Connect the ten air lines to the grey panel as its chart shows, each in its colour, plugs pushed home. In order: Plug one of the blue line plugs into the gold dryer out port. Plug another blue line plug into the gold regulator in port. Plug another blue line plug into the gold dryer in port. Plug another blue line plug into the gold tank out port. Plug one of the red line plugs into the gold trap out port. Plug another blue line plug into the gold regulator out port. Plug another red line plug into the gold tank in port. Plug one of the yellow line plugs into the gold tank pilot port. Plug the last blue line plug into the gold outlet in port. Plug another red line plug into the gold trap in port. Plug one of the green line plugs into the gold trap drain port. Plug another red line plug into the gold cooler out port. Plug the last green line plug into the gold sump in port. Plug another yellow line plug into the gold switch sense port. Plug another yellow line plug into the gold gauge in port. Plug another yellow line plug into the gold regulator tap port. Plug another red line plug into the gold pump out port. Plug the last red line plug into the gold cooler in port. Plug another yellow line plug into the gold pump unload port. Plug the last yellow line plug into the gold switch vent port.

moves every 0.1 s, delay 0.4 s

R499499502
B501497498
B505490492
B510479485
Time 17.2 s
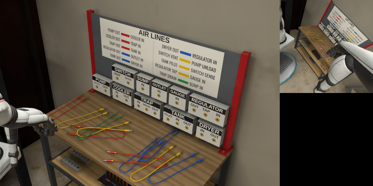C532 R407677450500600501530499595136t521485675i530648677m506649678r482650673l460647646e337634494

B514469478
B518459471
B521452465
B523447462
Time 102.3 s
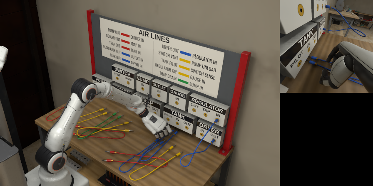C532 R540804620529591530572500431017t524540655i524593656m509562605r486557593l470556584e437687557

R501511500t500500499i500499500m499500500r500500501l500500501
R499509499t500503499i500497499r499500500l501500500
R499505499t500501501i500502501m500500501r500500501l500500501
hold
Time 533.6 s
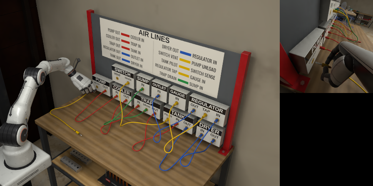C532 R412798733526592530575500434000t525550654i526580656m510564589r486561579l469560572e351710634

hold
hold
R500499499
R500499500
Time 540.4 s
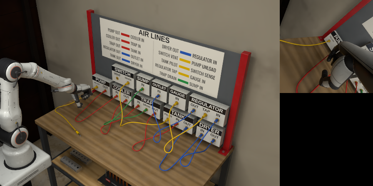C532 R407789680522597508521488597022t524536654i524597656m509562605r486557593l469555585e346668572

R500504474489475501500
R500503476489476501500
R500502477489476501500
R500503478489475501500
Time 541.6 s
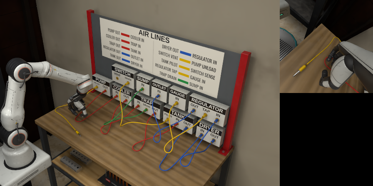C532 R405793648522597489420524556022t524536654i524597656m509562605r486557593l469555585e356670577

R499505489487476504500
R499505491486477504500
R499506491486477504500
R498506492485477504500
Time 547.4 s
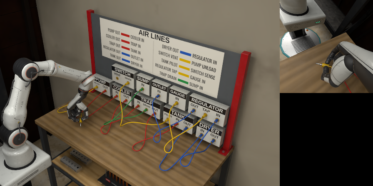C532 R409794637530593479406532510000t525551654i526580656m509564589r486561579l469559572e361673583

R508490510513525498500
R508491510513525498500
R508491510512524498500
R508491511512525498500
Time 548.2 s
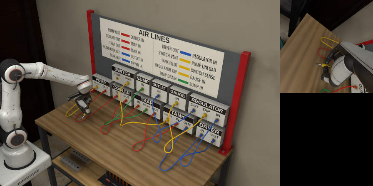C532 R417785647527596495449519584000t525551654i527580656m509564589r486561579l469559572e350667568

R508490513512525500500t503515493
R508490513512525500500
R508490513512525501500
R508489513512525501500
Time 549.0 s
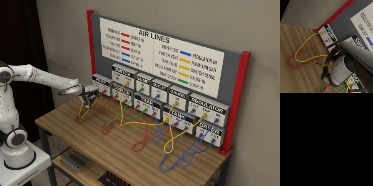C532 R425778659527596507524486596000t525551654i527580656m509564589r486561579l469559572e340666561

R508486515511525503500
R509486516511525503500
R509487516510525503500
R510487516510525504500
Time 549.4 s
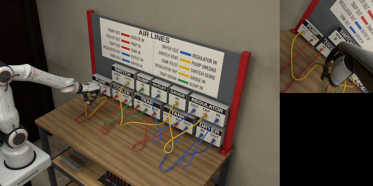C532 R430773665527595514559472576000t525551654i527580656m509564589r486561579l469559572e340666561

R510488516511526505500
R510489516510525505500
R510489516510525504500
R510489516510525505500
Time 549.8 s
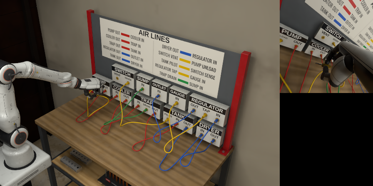C532 R434767672527594519584467543000t525551654i527580656m509564589r486561579l469559572e342666566

R511489517510525505500
R511490518510524505500
R513491519511524506500
R514493519512524506500
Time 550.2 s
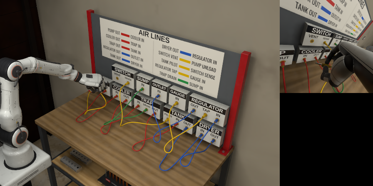C532 R439763679528593523596471502000t526551654i527580656m509564589r486561579l469559572e346668576

R516496520511524507500
R517500522511523507500
R516503520508516505500
R513505516505508502500
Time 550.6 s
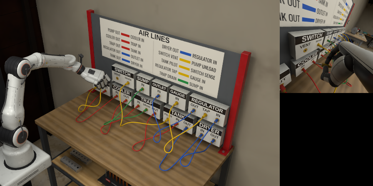C532 R444758687529592527591482462000t526551654i527580656m509564589r486561579l469559572e352673589

R508502508503503500500t503514493
hold
hold
Rt502511495i501489494
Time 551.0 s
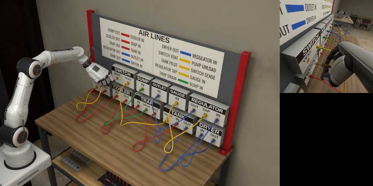C532 R451758697530590531574499433000t526551654i527580656m509564589r486561579l469559572e360682604

Rt501507498i500493497r499501499
Rt501506498i500494497
R501499499
R503499501500498500500
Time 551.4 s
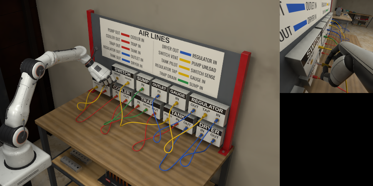C532 R453759699531589533572501430000t527551654i527580656m509564589r486561579l469559572e361684606

R505499503500495499500
R505499504501494499500
R504499504501494499500t500507497i501493496l500500501
R504498504t501509497i502491495
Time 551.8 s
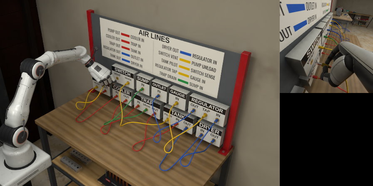C532 R453759699531589533572501431000t527551654i526580657m509564589r485562579l469559571e361684606

R504498504t500507497i501492495
Rt500506498i501493496l501500500
hold
hold
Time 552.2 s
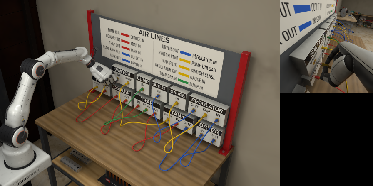C532 R455759701529589536577500437000t527551654i526580657m509564589r485562579l469559572e362683605

R500499499
hold
R501499500
R502499502
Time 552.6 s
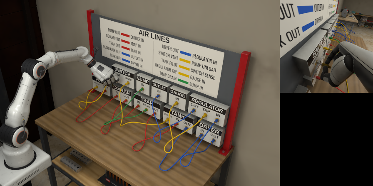C532 R456759703529589536578500437000t527551654i526580657m509564589r485562579l468559572e362684606

R503499504
R504499505
R504500503
Rt502508497i502492496
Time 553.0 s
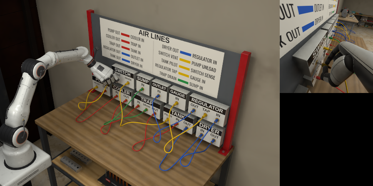C532 R456759703529589536578500437000t527551655i526580657m509564589r485562579l468559572e362684606

Rt502510496i502490495
Rt502511495i502489494
Rt503513494i502487493
R501500500t503514493i503486492
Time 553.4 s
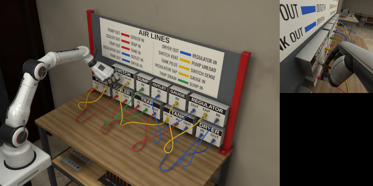C532 R458759705529589536578500437000t525551655i526580657m509564589r485562579l468559572e363686608

Rt503515493
Rt504519491i504482489
Ri504481489
R502499501t504520490
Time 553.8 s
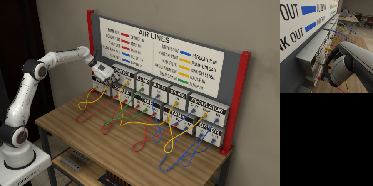C532 R458759705529589536578500437000t525551655i526580657m509564589r485562579l468559572e363686608

R503498503
R505499506
R507500509
R508499509
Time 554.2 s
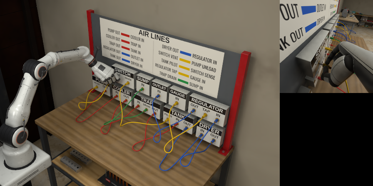C532 R458759705529589536578500437000t525551655i526580657m509564589r485562579l468559572e363686608

R508499509t503519490
R507500508
R508500510
R508501510
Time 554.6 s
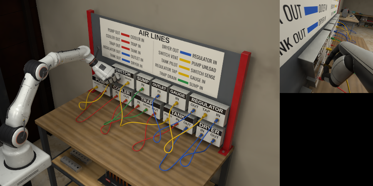C532 R459759706529589536578500437000t523552654i526580657m509564589r485562579l468559572e364688610

hold
hold
R502501502t505518491i504481489
R501500501500499500500t503509496i502490495
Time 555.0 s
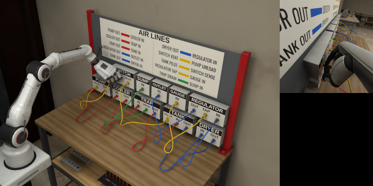C532 R462759709529589536578500437000t521552654i526580657m509564589r485562579l468559572e366691612

R501499500t500499500i500499500l500500501
R500499500i500501500l500500501
Rt500498500i500502500l501500500
Rt500498500i500503500l501500500
Rt500496500i499503500
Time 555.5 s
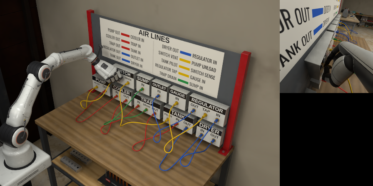C532 R462759710529589536578500437000t521552654i526580657m509564589r485562579l468559572e366691613

R501499499t501494500i499508500m500498507r500499502l500500503
Rt502496501i499509500m500499508r501495506l501497507
Rt502498501i499508500m500499508r501496510l502495507
R498497496t502498501i499506500m499500509r500499505l502498507
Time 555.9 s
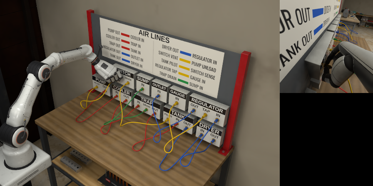C532 R462759710529589536578500437001t521550654i526582657m509564589r485562579l468559572e366691613

R492490489t501492501i499509500m499499508r500500503l500501504
R487483483t500487501i499510500m500500506r500500503l500501504
R484480480t499488502i499507502
R483481478r500500503
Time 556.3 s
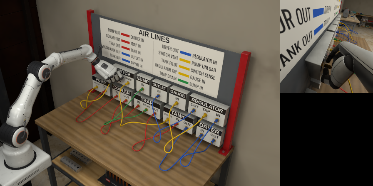C532 R462759710529589536578500437011t523545654i524591656m509563597r486557585l469556578e366691613

R481481476r500500503l501499501
R480480474r500500503
R479481473
R478483471
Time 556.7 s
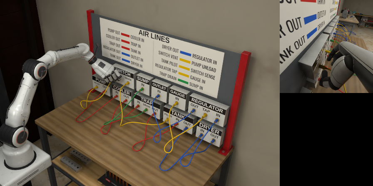C532 R457753704529588537578500438027t523533656i523602657m509562605r486557590l469556584e362684606

R478485471
R478487472
R479490473
R483493478
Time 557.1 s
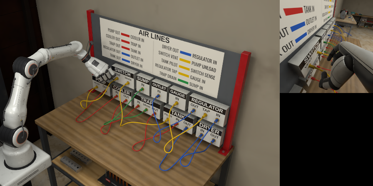C532 R449745693529588537578500438031t523530657i523602658m509562605r486557593l470555585e355676595

R491496487
hold
hold
hold
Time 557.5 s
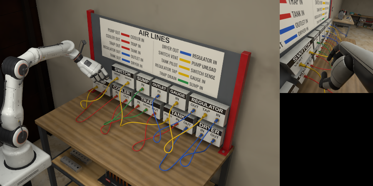C532 R439740682529588537578500438031t523530657i523602658m509562605r486557594l470555585e348670582

hold
hold
hold
hold
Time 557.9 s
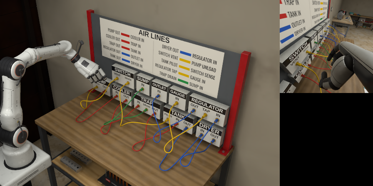C532 R437739679529588536578500438031t523530657i523602658m509562605r486557594l470555585e347669579

hold
hold
hold
hold
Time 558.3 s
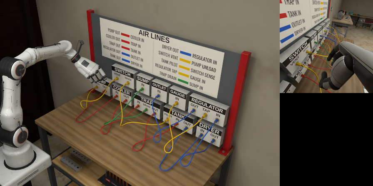C532 R437739679529589536578500437031t523530657i523602658m509562605r486557594l470555585e347669579

hold
hold
hold
hold
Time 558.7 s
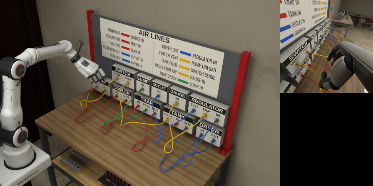C532 R437739679529589536578500437031t523530657i523602658m509562605r486557594l470555585e347669579

done
